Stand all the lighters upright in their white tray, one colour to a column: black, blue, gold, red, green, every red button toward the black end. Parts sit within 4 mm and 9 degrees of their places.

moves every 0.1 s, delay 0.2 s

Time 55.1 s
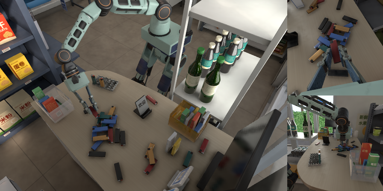C551 R436696393542576451429494429022e449618500

R487517557500487498500
R488524551500489498500
R490528542500491499500
R494522525500494500500
R499513507
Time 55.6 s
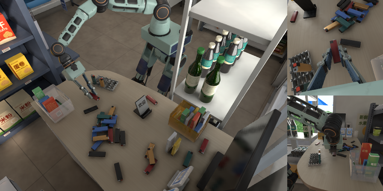C551 R429706422553575460445495416022e443624514

R500509500
R500507500501500500511
hold
R500502500
hold
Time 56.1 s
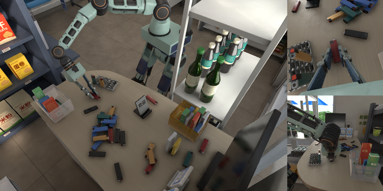C551 R429710424554575462447495415032e443626513

hold
hold
R500492500500500501500
R501483499503500504500
R505481496511501517500
R510488494520501531500
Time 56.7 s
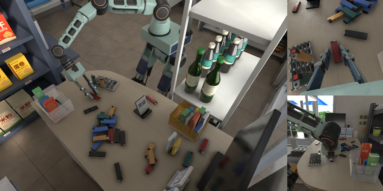C551 R429707424552577463447496415034e443622514

R513491493524500537500
R512495494524500537500e555443446
R510497493523501537500
R510498493523501537500
R510499492524501537500
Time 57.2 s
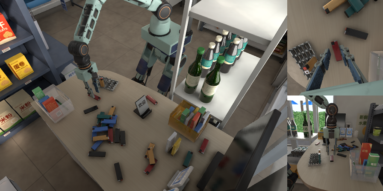C551 R435703420493600501448497415034e468590489

R510500492524501537500
R510504492524500538500
R509507493523500536500
R506509496515500524500e530548463
R503510499506500510500
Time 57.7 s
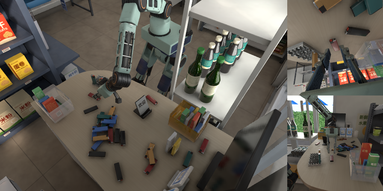C551 R440703416435565540447500415034e499604455

R500507501
hold
hold
hold
hold
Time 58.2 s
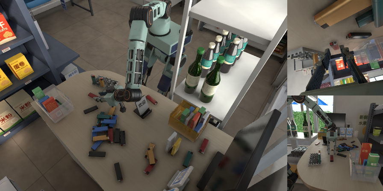C551 R441706415430557543447499415034e501611451

R498501501500499500500
R496502502
R497503502
R499505501
R500506500
R500506500
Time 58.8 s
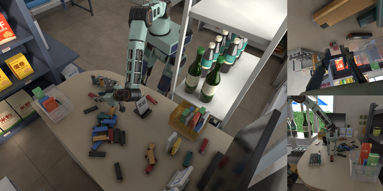C551 R440708416430557543448499415034e501611451

R500506500
R500505500
R500504500
hold
R500500500
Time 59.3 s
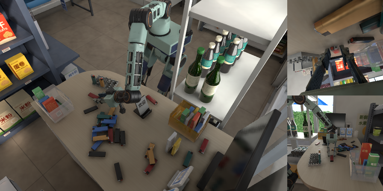C551 R440710416430557543448499415034e501613450

hold
hold
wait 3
R500500500500500500490
R500500500500500500490
R500500500500500500482
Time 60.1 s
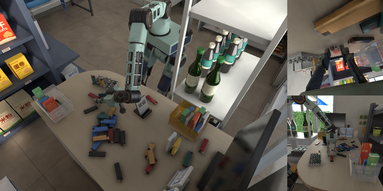C551 R440710416430557543448499415032e501613450

hold
hold
hold
hold
hold
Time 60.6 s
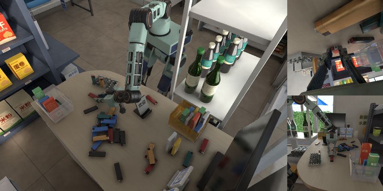C551 R440710416430557543448499415022e501613450

R500492500
R500480500498500500500
R500460502486503500500
R500445504473507499500
R501445507465510497500
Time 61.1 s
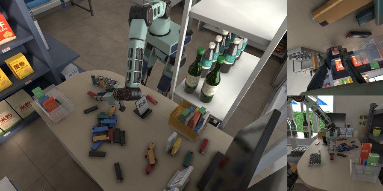C551 R440701416430560538447491416022e501602455

R502456508462512495500
R502471508463514492500
R502482509464516490500
R502491510464517487500
R502497511465517484500
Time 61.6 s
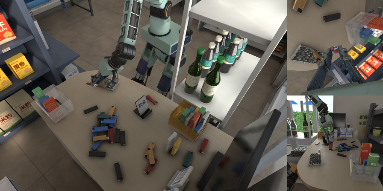C551 R441680421442581502428449453022e502569484

R502503511466517481500
R501508509469517480500
R500512507473516479500
R500516505478513480500
R499522504481512480500
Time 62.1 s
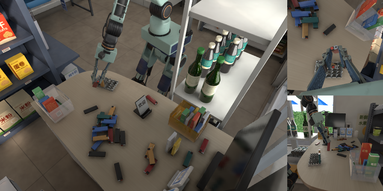C551 R442682426465587464406466509022e499560504

R498528503482511480500
R498526502486509484500
R499518501493504492500
R502512499
R501509499
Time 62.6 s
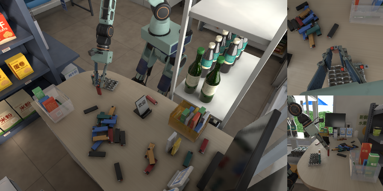C551 R441695428482582445405500531022e475570517

R500506500500500500517
hold
hold
hold
R500501500
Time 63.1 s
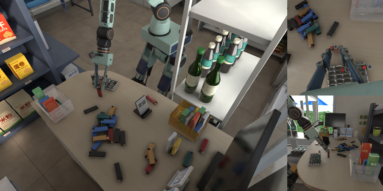C551 R441697428482582445405500531039e474571516

hold
hold
hold
R500498499504500499500
R499495497508500498500
R498492494512500497500e509497486
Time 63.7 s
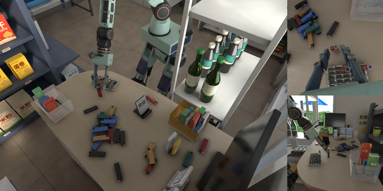C551 R441697428482582446405500531040e475571515

R497490493515500496500e510498480
R499491493513500496500
R499494496509500497474
R499497499504500499500
hold
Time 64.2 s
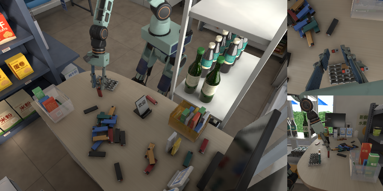C551 R440693425488593466405500531040e478571507

hold
hold
hold
hold
R500501500500500500490
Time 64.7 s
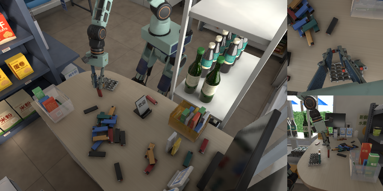C551 R440692425489594467405499531021e478571507

hold
hold
hold
hold
R500492500
R500480501500501501500
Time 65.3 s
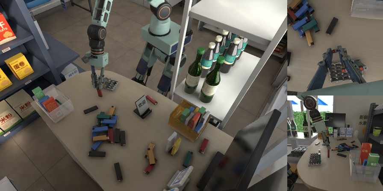C551 R440692425488594467405499531020e478570507

R501460503502503504500
R502446507504505508500
R502446519504507511500
R501455533502508512500
R500476545498505508500
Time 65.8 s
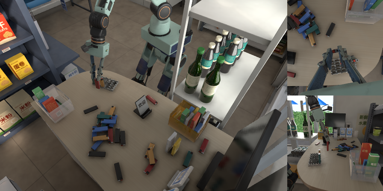C551 R441671429476593472408488538020e496559512

R498496549495502503500
R498510540493500499500
R498517527492498496500
R497529518490497495500
R496538511489496494500
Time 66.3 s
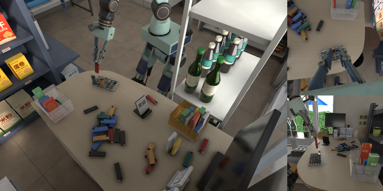C551 R441669451470588464410487542020e510553525

R494538500492497495500
R493531490495498497500
R495521487
R496510491499500500500
R499503496
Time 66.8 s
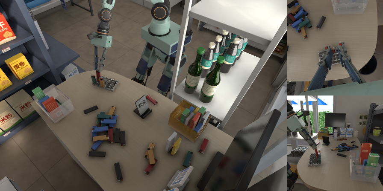C551 R438687450479585452408499539020e486562531

R500501499500500500500
hold
hold
hold
R500501500
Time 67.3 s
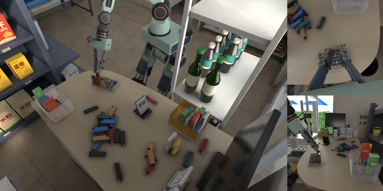C551 R438688449479585451408499539020e484562531

R500503500500500499500
R500504501
R500504501
R500504500502500499500
R499503497505500498500
R498502495506500498500
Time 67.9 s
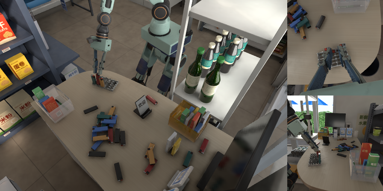C551 R438690449480585452408500539020e483563530

R498502495506500498500
R498502496506500498500
R498502496506500498500
R499502496506500498500
R499502497504500499500
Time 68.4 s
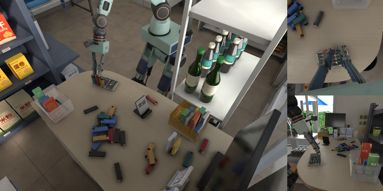C551 R436691447484591462408500539020e486563518

hold
hold
R500501501500500500510
R500501500500500500508
hold
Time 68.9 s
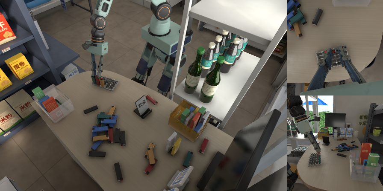C551 R436691446485592465408500539023e487563515

hold
R500501500
R500494500
R500487499500501500505
R500488486501506500500
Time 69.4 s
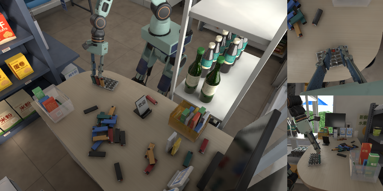C551 R436690446485592465408500539029e487562515

R501497470501513500500
R503508458501518501500
R503515455500520501500e511513450
R503519451499522502500e512519446
R502522448499524502500e520525439
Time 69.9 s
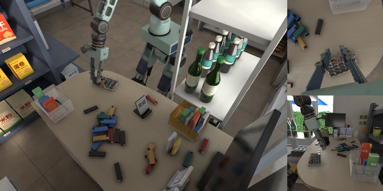C551 R437690430477593470420500560033e493565498

R504525445498524503500e529532434
R503528446498524504500
R502523462498518503500
R501516483
R499508498
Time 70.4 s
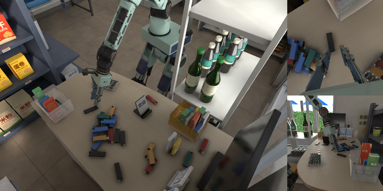C551 R438703403464591480452499587033e506582467

R499503501499500501500
hold
hold
R500500500
R501501500
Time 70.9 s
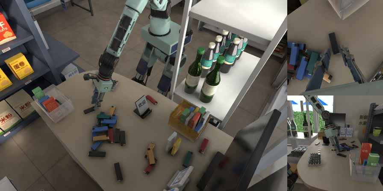C551 R438705402462590480453500588033e507583465

R501503501
R500505502
R500506501
R500506500
R500506499
R500505500
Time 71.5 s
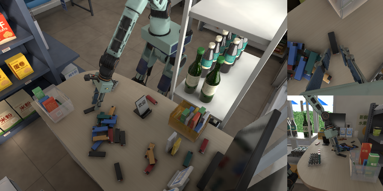C551 R438707403462590480453500588033e506585464

R500505500
R500505500
R500504500
R500500500
hold
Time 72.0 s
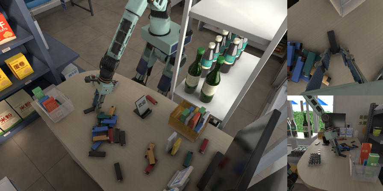C551 R438710402462590480453500588033e506586463

hold
hold
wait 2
R500500500500500500480
hold
hold
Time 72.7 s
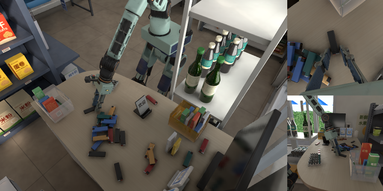C551 R438710402462590480453500588031e506586463

hold
hold
hold
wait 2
R500492500
R500481500501498501500
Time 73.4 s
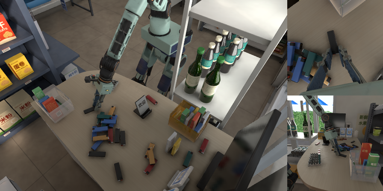C551 R438710402462590480453500588022e506586463

R500464500507488507500
R500452501515477513500
R501452501520472516500
R499460501522470517500
R497471501524470517500
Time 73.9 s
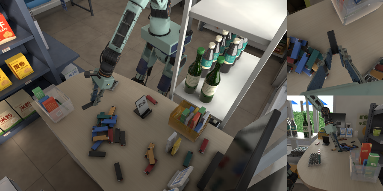C551 R438693403455588483435480573022e514577469

R497480502525471517500
R497487503527472516500
R497493504528473515500
R495498504529474514500
R495501504530475513500
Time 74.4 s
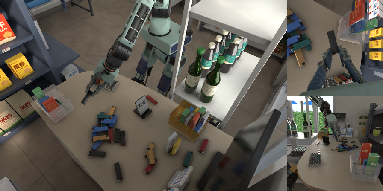C551 R437680404437577493423437510022e523577468

R496503504532476512500
R496504504533477511500
R496507503533479511500
R497510502534480510500
R498514502536481509500
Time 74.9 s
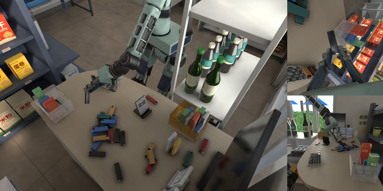C551 R435681407422562502449439439022e526584461

R498519502536483508500
R499525501534485507500
R500527500529488506500
R500520500517493504500
R500513500506497501500
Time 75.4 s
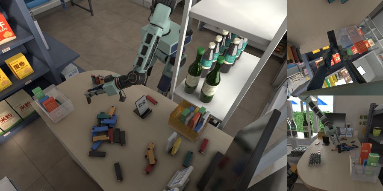C551 R434691407412545512482490402022e528600450

R499508501
R499507501499500499518
R500504500
R501502500500500500500
hold
